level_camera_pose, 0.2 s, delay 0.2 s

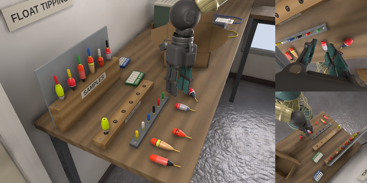R 119 448 584, -4 98 -20, 89 13 45, 37. Camera 1333, -2 62 78, 100 3 0
R530612396496598480589513545037

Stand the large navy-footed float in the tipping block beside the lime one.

R544615409509591461595504531037
